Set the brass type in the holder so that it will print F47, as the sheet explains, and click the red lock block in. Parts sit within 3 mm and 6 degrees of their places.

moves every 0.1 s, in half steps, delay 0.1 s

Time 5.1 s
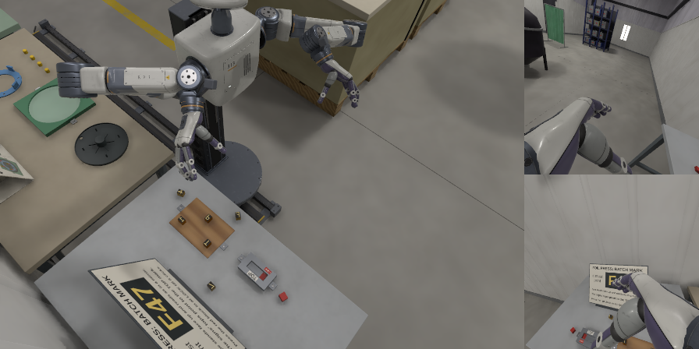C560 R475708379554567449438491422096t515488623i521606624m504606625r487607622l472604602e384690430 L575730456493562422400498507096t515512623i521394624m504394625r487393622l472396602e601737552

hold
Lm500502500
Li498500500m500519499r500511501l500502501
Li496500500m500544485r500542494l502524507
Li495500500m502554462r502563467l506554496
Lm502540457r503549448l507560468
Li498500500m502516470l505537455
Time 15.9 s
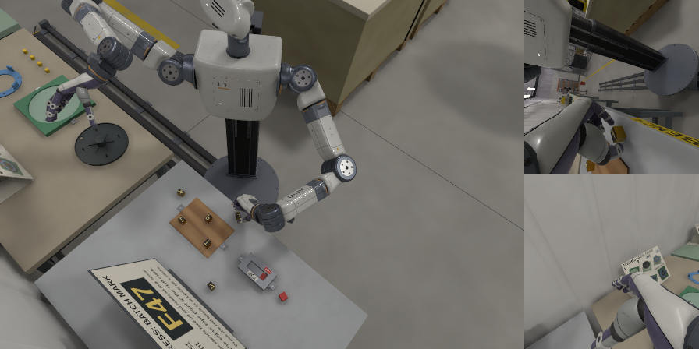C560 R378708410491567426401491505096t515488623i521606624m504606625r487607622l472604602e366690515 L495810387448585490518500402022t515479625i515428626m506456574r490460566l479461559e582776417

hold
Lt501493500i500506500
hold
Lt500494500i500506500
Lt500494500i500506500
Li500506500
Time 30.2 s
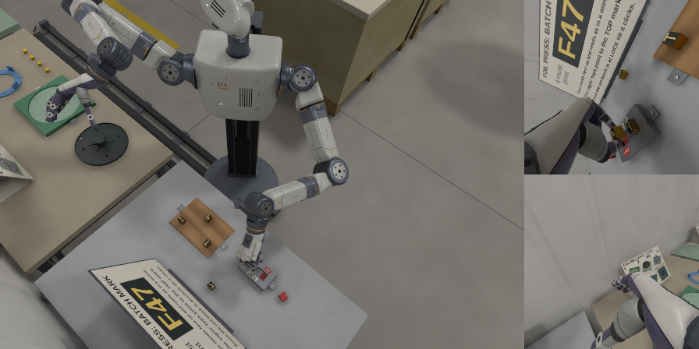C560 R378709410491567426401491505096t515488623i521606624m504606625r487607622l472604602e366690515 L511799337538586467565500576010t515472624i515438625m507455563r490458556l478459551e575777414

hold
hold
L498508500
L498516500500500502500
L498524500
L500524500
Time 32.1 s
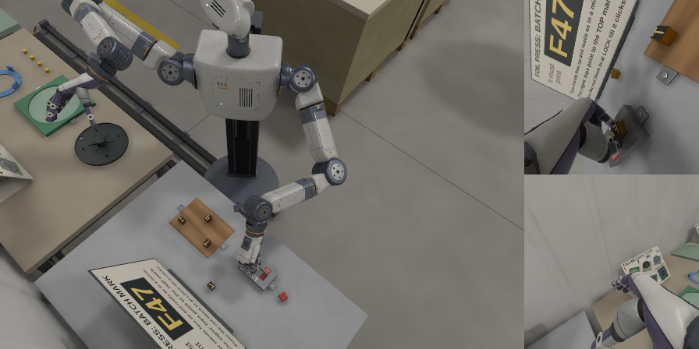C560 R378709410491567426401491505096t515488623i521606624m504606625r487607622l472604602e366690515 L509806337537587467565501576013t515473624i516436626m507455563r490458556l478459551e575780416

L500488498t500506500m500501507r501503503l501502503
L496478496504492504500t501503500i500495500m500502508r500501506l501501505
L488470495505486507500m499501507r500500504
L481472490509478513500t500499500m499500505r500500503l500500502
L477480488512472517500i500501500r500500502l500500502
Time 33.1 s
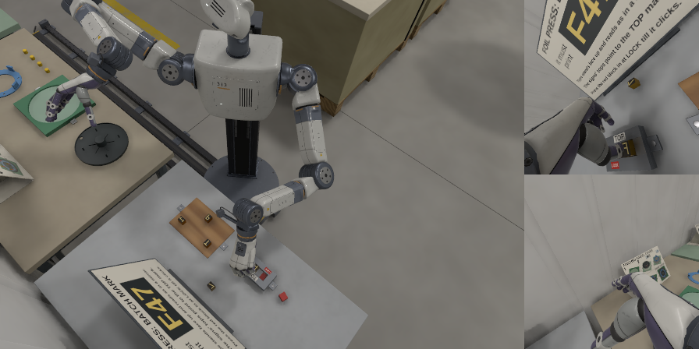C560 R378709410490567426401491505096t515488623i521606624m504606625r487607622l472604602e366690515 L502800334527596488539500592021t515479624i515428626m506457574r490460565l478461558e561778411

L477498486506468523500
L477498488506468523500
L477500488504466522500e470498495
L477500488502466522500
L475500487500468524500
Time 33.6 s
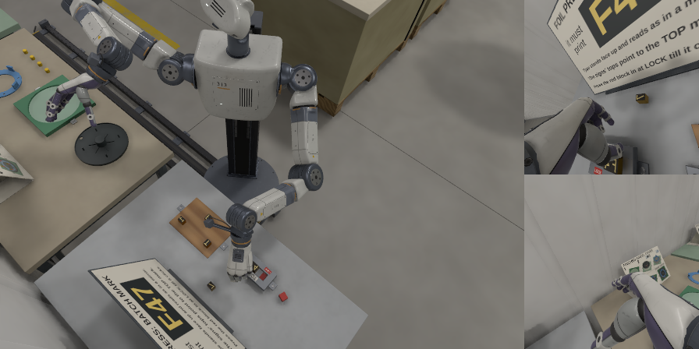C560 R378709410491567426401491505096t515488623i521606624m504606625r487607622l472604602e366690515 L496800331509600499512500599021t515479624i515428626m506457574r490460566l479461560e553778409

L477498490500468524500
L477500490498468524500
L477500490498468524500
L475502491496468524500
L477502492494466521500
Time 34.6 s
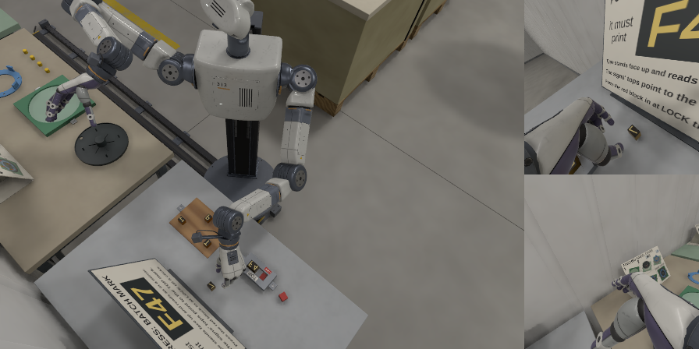C560 R378708410491567426401491505096t515488623i521606624m504606625r487607622l472604602e366690515 L482799326471594485454500589021t515479624i515428626m506457574r490460566l479461560e537783413

L475506493488468521500e481504506
L475508493486468519500e490496499
L479512494486472515500e497492494
L482514494489476513500e496494496
L488512497493486507500e500494496
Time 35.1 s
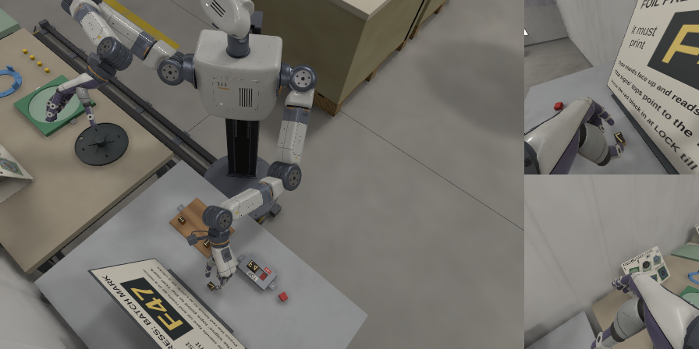C560 R378709410491567426401491505096t515488623i521606624m504606625r487607622l472604602e366690515 L475801323463587466433500574021t515479624i515428626m506457574r490460566l479461560e535783413

L494506499498494504500e503494494
hold
hold
L500500500
hold
hold
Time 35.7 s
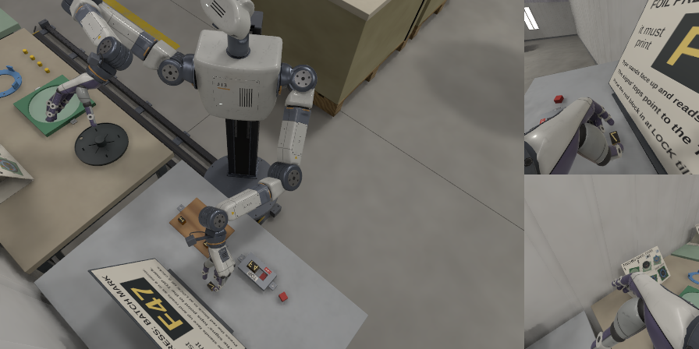C560 R378708410491567426401491505096t515488623i521606624m504606625r487607622l472604602e366691515 L474802323463585463429500571021t515479624i515428626m506457574r490460566l479461560e535782413

L502506498
L502512496498500500500
L504526496
L502534498
L502532498
L500520500
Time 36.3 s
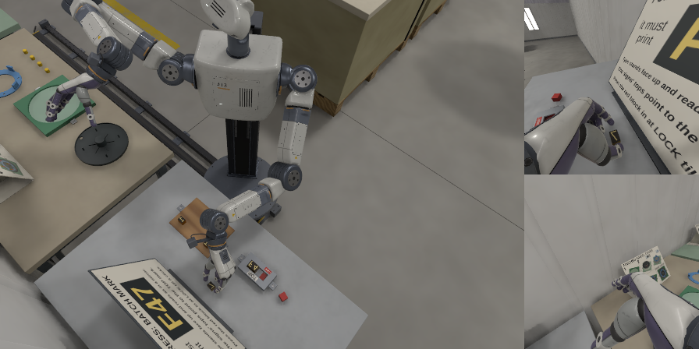C560 R378709410491567426401491505096t515488623i521606624m504606625r487607622l472604602e366691515 L475807322463585462429500571021t515479624i515428626m506457574r490460566l479461560e535784414

L500510500
hold
hold
hold
Lt500495500i500507500
hold
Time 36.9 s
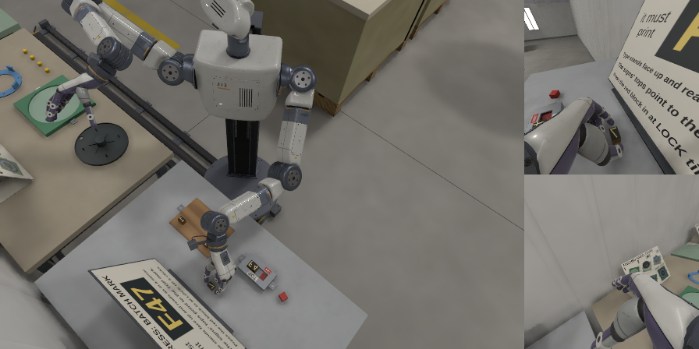C560 R378709410491567426401491505096t515488623i521606624m504606625r487607622l472604602e366691515 L475810322463585462429500571021t515479624i515428626m506457574r490460566l479461560e535785415

Lt500495500i500507499
Lt500495500i500507499
Lt500496500i500506500
Lt500499500i500501500
Lt501495498i501504498r500500499l500500499
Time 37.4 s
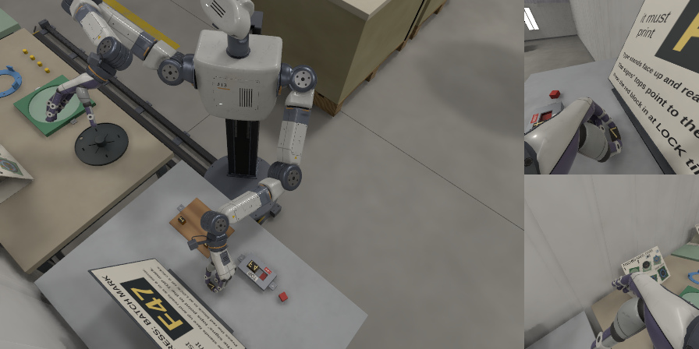C560 R378708410491567426401491505096t515488623i521606624m504606625r487607622l472604602e366691515 L475809322463585462429500571011t515473625i515436626m506457574r490460566l479461560e535785415

Lt501491497i501508497m500500497r500500497l500500497
Lt501488497i501511497
Lm500500497r500500497l501500497
L502496500500502500500m500500497r500500497
L504492502500504500500m500500497l501499498
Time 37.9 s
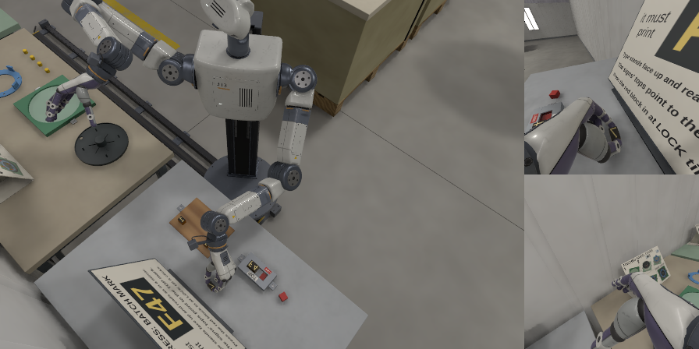C560 R378709410491567426401491505096t515488623i521606624m504606625r487607622l472604602e366691515 L475810322463585462429500571010t515471624i515437625m506456571r490460562l479461556e535785415

L512478503500512500500m500500497r500500497l500500498
L522460504500522500500e549496493
L534446505500532500500m500500497r500499497l500500498
L538444506500538500500
L539458508500540500500m500500497r500499498l500499498
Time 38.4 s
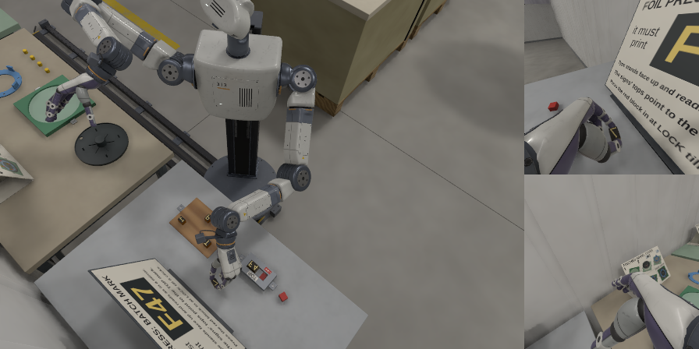C560 R378709410491567426400491505096t515488623i521606624m504606625r487607622l472604602e366690515 L479801323457585469442501582010t515471624i515437625m506456566r490459558l479460553e543784413

L539476508500540500500
L540490506500540500500m500499498r499499499l500499499
L540496506500542500500
L540498506500542502500
L539500508502540502500r500499499l500499499
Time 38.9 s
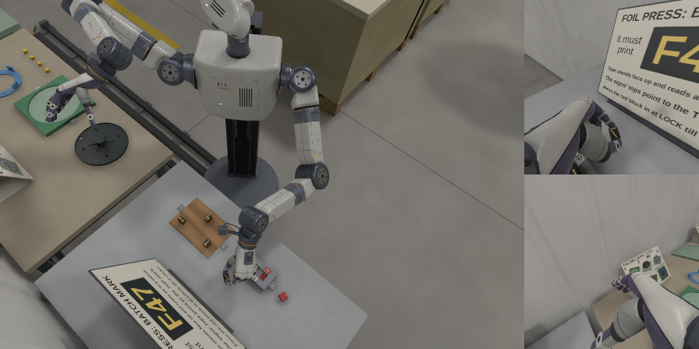C560 R378709410491567426400491505096t515488623i521606624m504606625r487607622l472604602e366691515 L490797326449585487477501597010t515471624i515437625m506455563r490458557l478459552e563783415

L539500508502540500500
L538500506500540500500e550480503
L538498506500540500500
L538500506500540500500
L537498508500540500500
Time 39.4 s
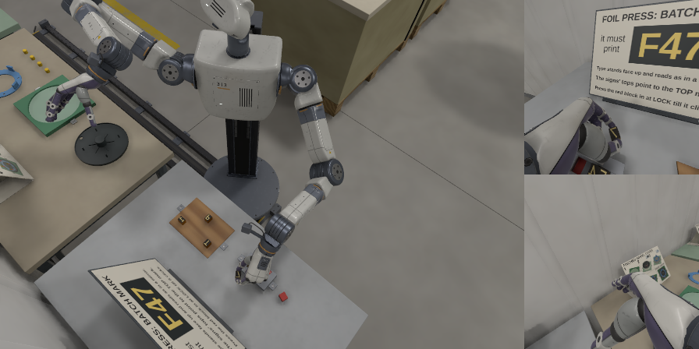C560 R378708410491567426400491505096t515488623i521606624m504606625r487607622l472604602e366690515 L499797328447585506511500599010t515471624i515437625m506455563r490457556l478458551e574779415

L537500508500542500500
L537500508500542500500
L538500506500540500500
L538502506500540500500
L535504508500540500500
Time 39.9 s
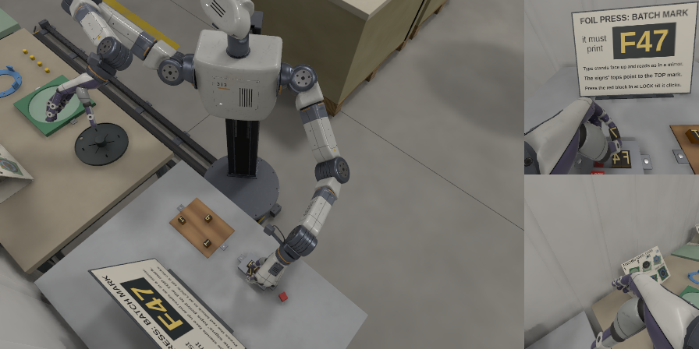C560 R378709410491567426401491505096t515488623i521606624m504606625r487607622l472604602e366690515 L508797331452585521541500591010t515471624i515437625m506455563r490457556l478458551e577776414

L531506507500538500500
L527510507500534500500
L520510504500524500500
L512510503500514500500
hold
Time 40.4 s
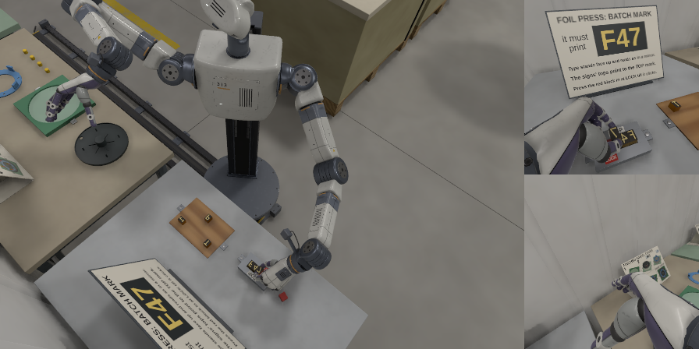C560 R378709410491567426401491505096t515488623i521606624m504606625r487607622l472604602e366690515 L515799332459585534564501577010t515471624i515437625m506455563r490457556l478458551e574772411

hold
hold
L500508500
L502516500500500502500
L502524502
L500524502
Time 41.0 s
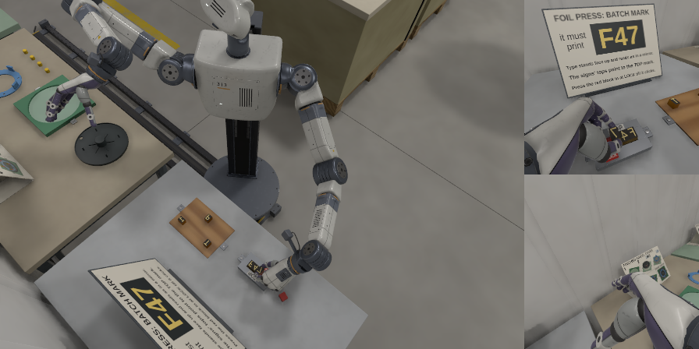C560 R378709410491567426401491505096t515488623i521606624m504606625r487607622l472604602e366690515 L515801333459585534565501576010t515471624i515437625m506455563r490457556l478458551e574772411

L500524502
L500520500
L498514500i502511496r500499500
L498512502
L496504504498500500500
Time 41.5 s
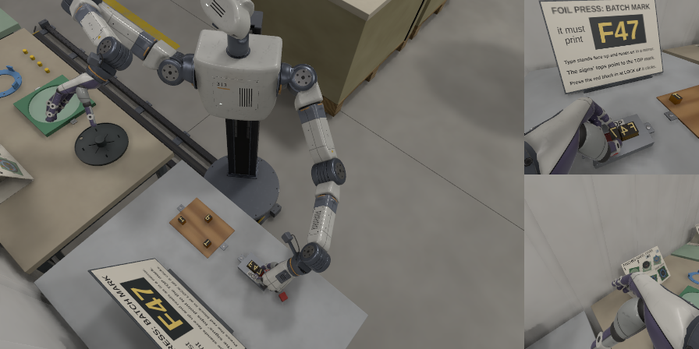C560 R378709410491567426401491505096t515488623i521606624m504606625r487607622l472604602e366690515 L515806333459584534565501576010t515471624i515437625m506455563r490457556l478458551e573774412

hold
L496502504
hold
hold
Lt500493498i501508498
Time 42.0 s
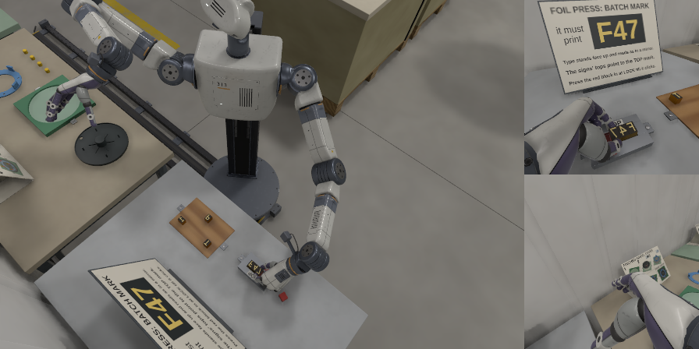C560 R378708410491567426401491505096t515488623i521606624m504606625r487607622l472604602e366690515 L514806333459585533565502576010t515471624i515437625m506455563r490457556l478458551e573775412

L498500502t500498499i500503499
Lt500501500i500499500
L500496500t500503500i500497500
L502494500500496502500t500505500i500495500
L504488496500492502500t500507500i500493500m500500502r500502503l500502504
L513478493500482500500t500505500m500500506r500501503l500501503
L519470486502472500500t500502500r500502506l501502506
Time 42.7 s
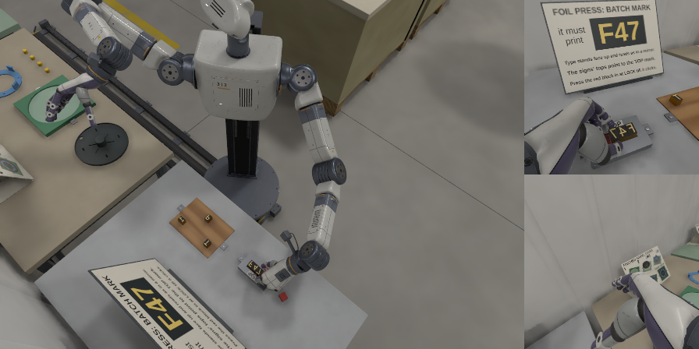C560 R378709410491567426401491505096t515488623i521606624m504606625r487607622l472604602e366690515 L514805333457584532563502577018t515477624i515431625m506455564r490457557l478459552e574775413

L524472484502464500500m500500506r500501504l501500503
L526480482502460500500m500501505r500500502l500500503
L526490482500458500500m500500502r500500502l500500502e538504522
L528496483500458502500m500500502r500500502
L526500482500460502500m500500502r500500502
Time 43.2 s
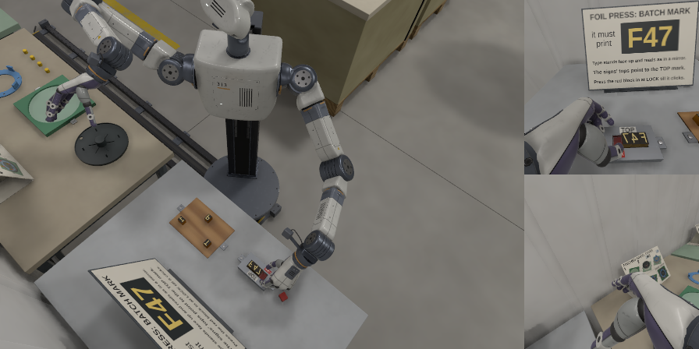C560 R378709410491567426400491505096t515488623i521606624m504606625r487607622l472604602e366690515 L520800329450584520538501593022t515479624i515428625m506456572r490459563l478460557e582776417

L526502482502460502500r500500502l501500501
L526502482502458500500
L526500482502458500500r500501501
L524500482500458502500r500501501l500501501
L524500484500458502500
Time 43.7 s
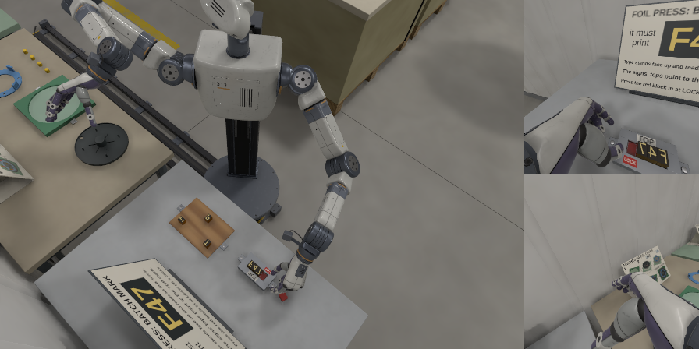C560 R378709410491567426400491505096t515488623i521606624m504606625r487607622l472604602e366690515 L526800324445584502503500600022t515479624i515428625m506456574r490459565l479460559e587778421

L524500484500458500500
L524502482500458500500
L524508482500458502500
L522512482500460502500
L519518486502464500500
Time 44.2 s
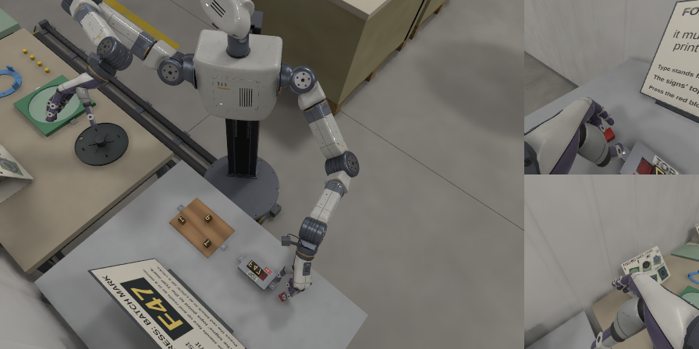C560 R378709410491567426401491505096t515488623i521606624m504606625r487607622l472604602e366690515 L532800319447583482468500595022t515479624i515428625m506456574r490460566l479461560e587781423

L515522487502470500500
L509518493500482500500
L504512496500492500500
hold
hold
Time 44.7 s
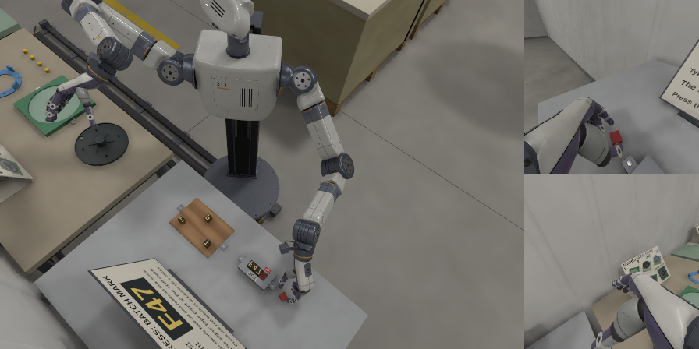C560 R378709410491567426401491505096t515488623i521606624m504606625r487607622l472604602e366690515 L536804316451583472449499586022t515479624i515428625m506456574r490460566l479461560e584783423

L500500500
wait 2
L502506500
L502512498498498500500
L502524498
L500532500
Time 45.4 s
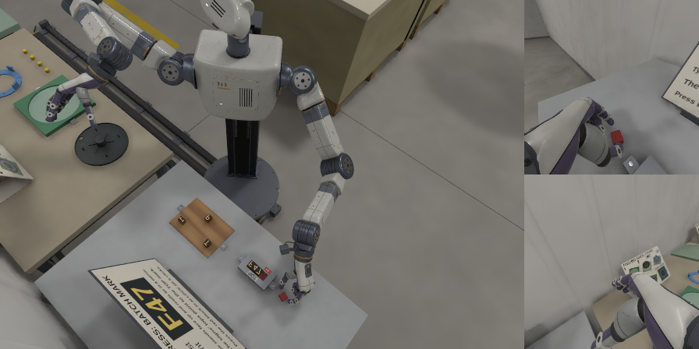C560 R378708411491567426401491505096t515488623i521606624m504606625r487607622l472604602e366690515 L536807315452583471448500585022t515479624i515428625m506456574r490460566l479461560e584784424

L500530500
L500520500
L500510500
L500504500
hold
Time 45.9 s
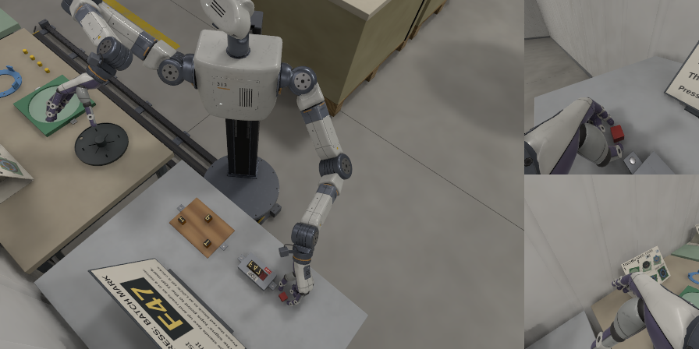C560 R378709410491567426401491505096t515488623i521606624m504606625r487607622l472604602e366690515 L536811315452582470448500585022t515479624i515428625m506456574r490460566l479461560e583786425

hold
Lt501496500i500504500
hold
Lt500496500i500504500
Lt500497500i500504500
Lt500497500i500504500
Lt500497500i500504500
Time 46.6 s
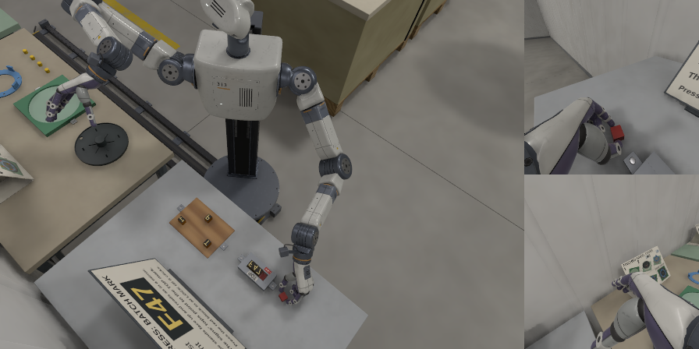C560 R378709410491567426401491505096t515488623i521606624m504606625r487607622l472604602e366690515 L536811315452582470448500585014t515474624i515433625m506456574r490460566l479461560e583786425

Lt500497500i500504500
Lt500497500i500505500
Lt500499500i500502499
Lt500495499i501506498m500500499r500500498l500499498
Lt500490497i501510497m500500497r500500497l501500497
Lt500489497r500500497l501500497
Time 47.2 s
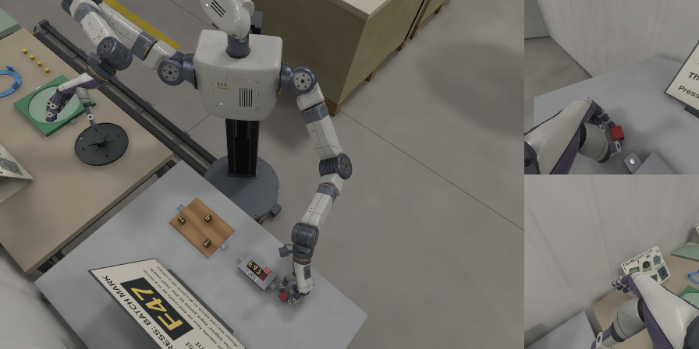C560 R378709410491567426401491505096t515488623i521606624m504606625r487607622l472604602e366690515 L536811315452582470448500585011t515472624i516436625m506456574r490460566l479461559e583786425

L500500500500500498500t501489497i501510497m500500497r500500497l501499497
L498494500500502496500i502511497m500500497r500500497l501500497
L496486502503506494500m500500497r500500497l500500498
L492468503507512489500m500500497r500500497l500500498e508472481
L489452505510518481500
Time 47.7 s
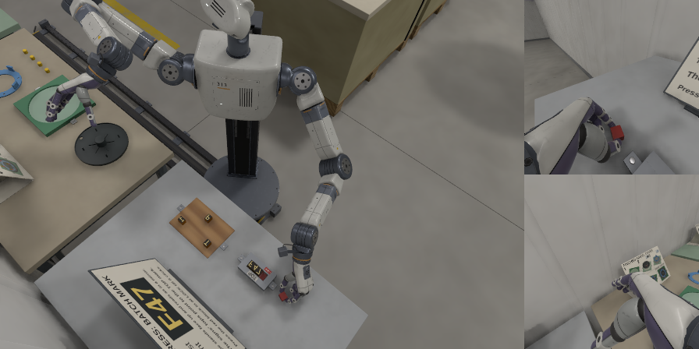C560 R378709410491567426401491505096t515488623i521606624m504606625r487607622l472604602e366690515 L536810316454584473450500587010t515471624i516437625m507456568r490460560l479461554e583784423

L485442507513522475500m500500497r500499498l500499498
L483448508513524471500
L481464508513526469500m500500497r500499498l500499498
L481482508511528467500
L481494508511528467500
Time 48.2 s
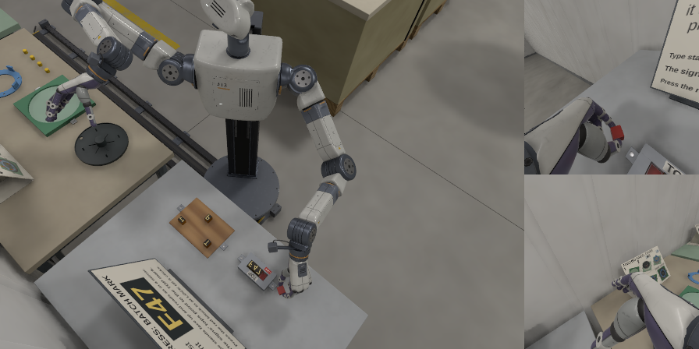C560 R378708411491567426401491505096t515488623i521606624m504606625r487607622l472604602e366690515 L533799318471595489468501595010t515471624i516437625m507456564r491459557l479459552e581774415

L481498510509526469500m500499499r499499499l500499499
L481498510507526469500
L481500512505526466500
L481498510503526466500r500498500
L481500512501526466500
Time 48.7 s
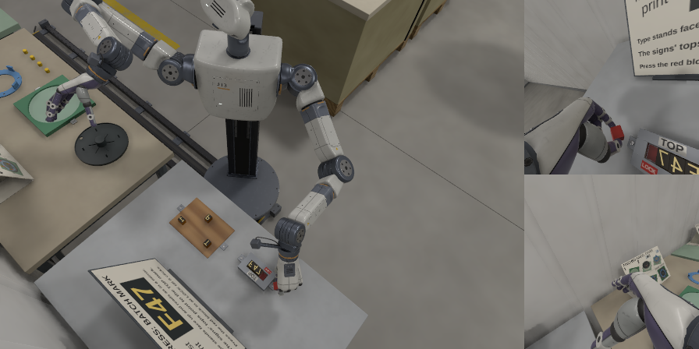C560 R378709410490567426401491505096t515488623i521606624m504606625r487607622l472604602e366690515 L529799321498600499491500600010t515471624i516437625m507455563r490458556l478458551e577769410

L481500512499526468500
L479500512499528468500
L481500512497526468500
L481502514497526468500
L483502514495526467500e497488494
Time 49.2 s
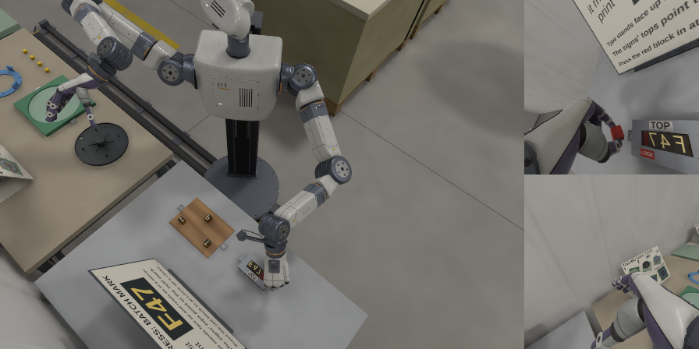C560 R378709410491567426401491505096t515488623i521606624m504606625r487607622l472604602e366690515 L525799324525597496514501599010t515471624i516437625m507455563r490457556l478458550e574766408

L481500514493526467500e498488496
L483502514491526467500e500492498
L480504516489528469500
L482504516489528469500
L482502516487526471500
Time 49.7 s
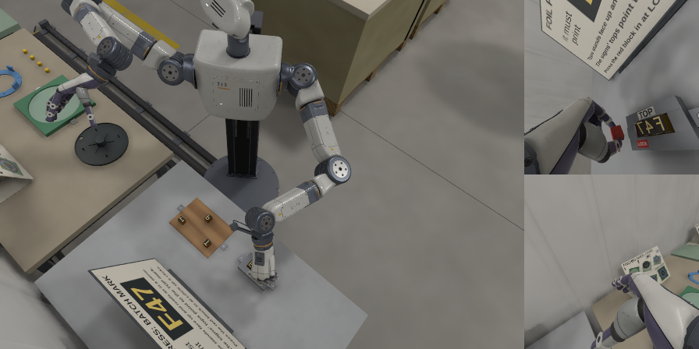C560 R378709410491567426401491505096t515488623i521606624m504606625r487607622l472604602e366690515 L522799327546587483534501594010t515471624i516437625m507455563r490457556l478458550e574765408

L484502515485526470500
L484504515485526470500
L484506517485526472500
L484506517482526474500
L486510515484524478500
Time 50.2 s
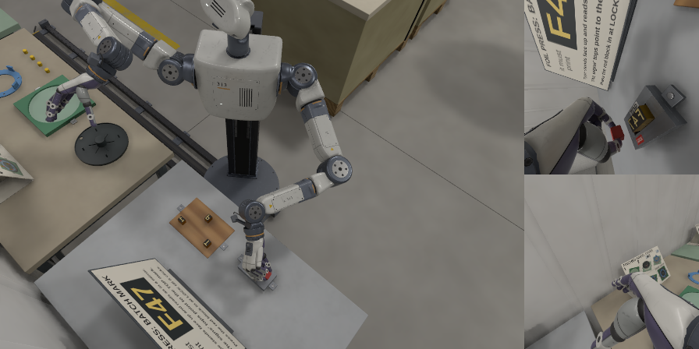C560 R378709410491567426401491505096t515488623i521606624m504606625r487607622l472604602e366690515 L518799330561567458556501583010t515471624i516437625m507455563r490457556l478458550e576765409

L491512511486518481500
L495510508491510489500
L498506504495506493500
hold
L500500500500500500500
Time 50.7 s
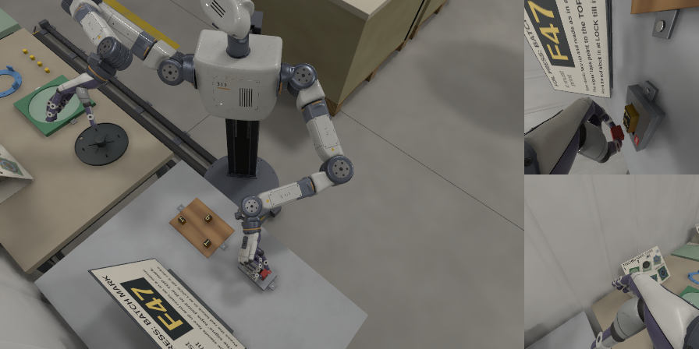C560 R378709410491567426401491505096t515488623i521606624m504606625r487607622l472604602e366690515 L516800332562556445566501575010t515471624i516437625m507455563r490457556l478458550e578766410

hold
hold
L498508500498498500500
L498514500496496502500
L498520502
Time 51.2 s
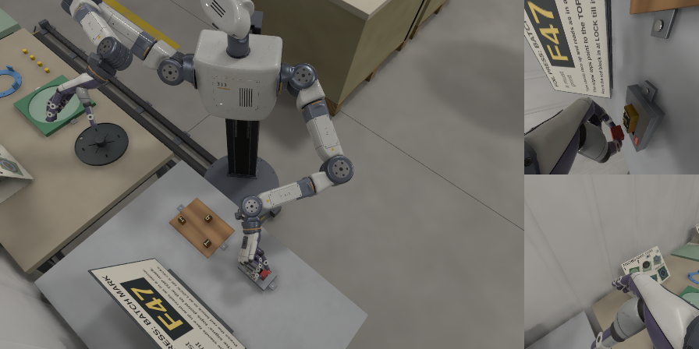C560 R378708410491567426401491505096t515488623i521606624m504606625r487607622l472604602e366690515 L516801332563555445565501576010t515471624i516437625m507455563r490457556l478458550e577768410

L498520502e496504500
L498520502
L498516500
L500514500
L500512500
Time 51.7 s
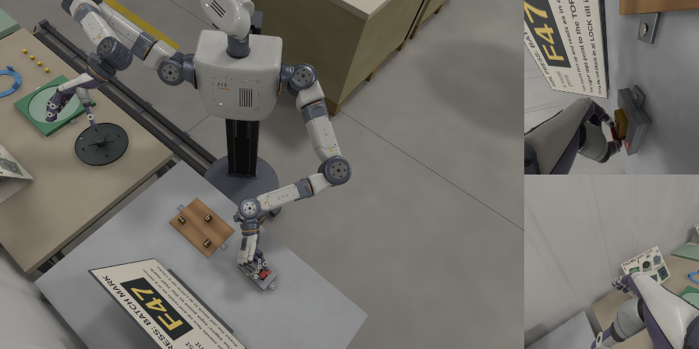C560 R378708410491567426401491505096t515488623i521606624m504606625r487607622l472604602e366690515 L516805332563555446564503577010t515471624i516437625m507455563r490457556l478458550e576769410

L500508500
hold
hold
Lt502489497i501510497
hold
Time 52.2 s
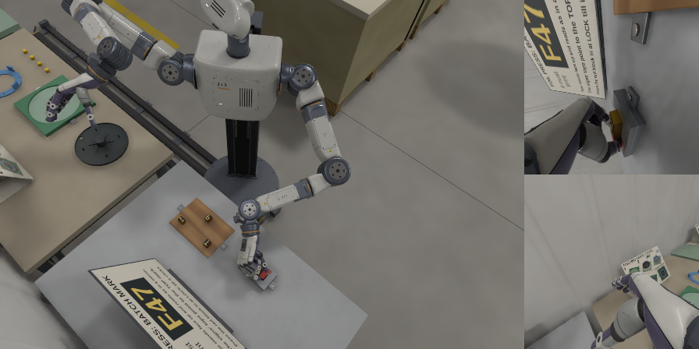C560 R378709410491567426401491505096t515488623i521606624m504606625r487607622l472604602e366690515 L516807332563555446564502577010t515471624i516437625m507455563r490457556l478458550e576769410

L500500500
hold
Lt501495499i501505499
L500498500t499500500i501500500
Lt500502500i500498500
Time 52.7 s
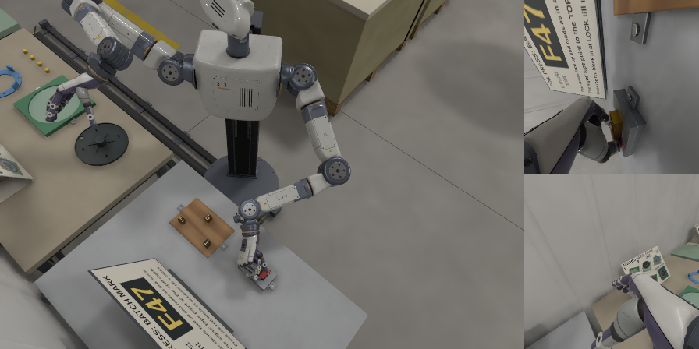C560 R378709410491567426401491505096t515488623i521606624m504606625r487607622l472604602e366690515 L516807332563555445564502577011t515471624i515436625m507455563r490457556l478458550e576769410

L500496500t500504500i500496500
L500496500t500507500i499493500m500501503r500501502l500501501
Lm500501507r500502505l501502505
Lt500503500m500502507r500501504l500501504
Lm500500506r500503504l501502504
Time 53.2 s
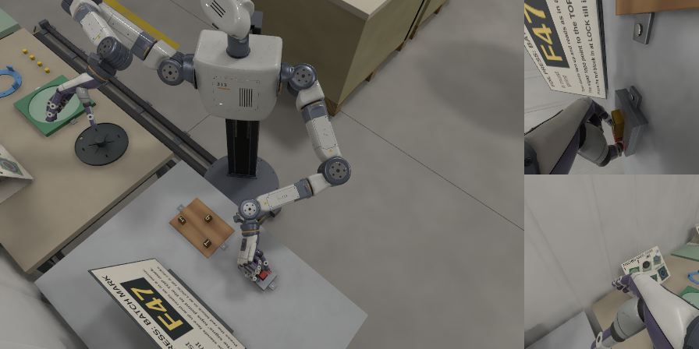C560 R378709410491567426401491505096t515488623i521606624m504606625r487607622l472604602e366690515 L516806332563555445564503577021t515479624i515428625m507457569r490458560l478460554e576769410

Lm500500504r500502504l500501504
Ll501501504
L500496500502500502500m499500502r500500502
L502492502506500505500r500500502
L506482503511500511500m500500501l500500501
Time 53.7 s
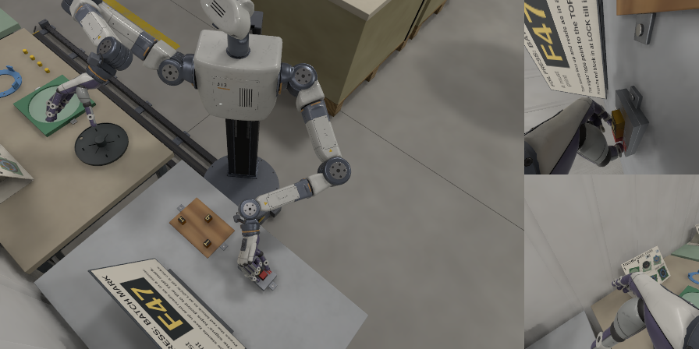C560 R378709410491567426401491505096t515488623i521606624m504606625r487607622l472604602e366690515 L516806332562556446564503577021t515479624i515428625m506457573r490460564l479461559e576769410

L510476503516502518500r500499501
L512476503520502522500
L512482505524502524500
L512490505526500527500
L512494503526500527500
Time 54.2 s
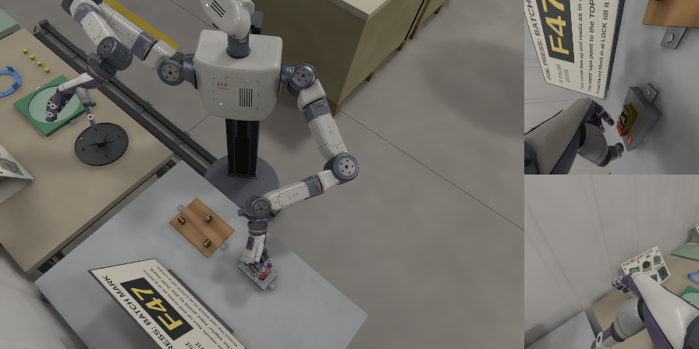C560 R378708411491567426401491505096t515488623i521606624m504606625r487607622l472604602e366691515 L518802334549576457565501576021t515479624i515428626m506457574r490460566l479461560e583765412

L512496503524500526500
L514496503524500526500
L514498505524502526500
L512498503524502526500e523486508
L512498503522500524500e519490508
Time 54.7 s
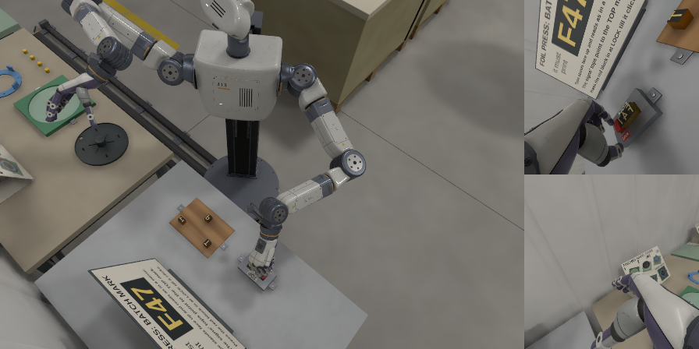C560 R378708410491567426401491505096t515488623i521606624m504606625r487607622l472604602e366691515 L520802335532591472565500576021t515479624i515428626m506457574r490460566l479461560e587764413

L510496501516500520500e514494505
L506500503511500513500
hold
L500508500
L500516500
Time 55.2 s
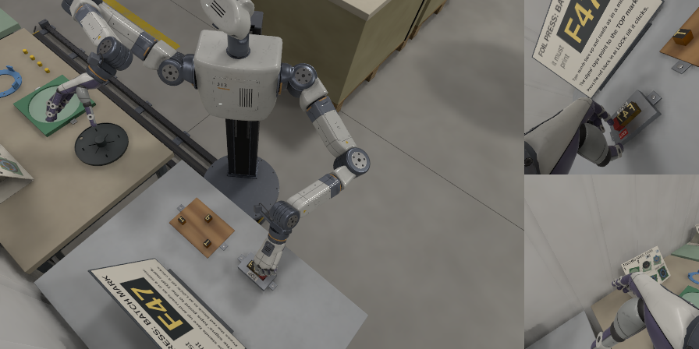C560 R378708410491567426401491505096t515488623i521606624m504606625r487607622l472604602e366691515 L521802336521596482565500576021t515479624i515428626m506457574r490460566l479461560e590763415

L500522500
L500522502
L502528502i501499500
L502534500
L502534500
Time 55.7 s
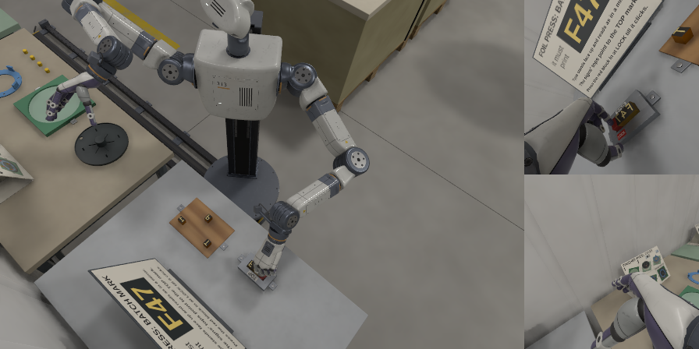C560 R378708411491567426401491505096t515488623i521606624m504606625r487607622l472604602e366691515 L521803336520596480565503576021t515479624i514429624m507457574r490460566l479461560e590764415

L502530502i501498501
L502520502
L502510502i502497502
L502498500
L500490500
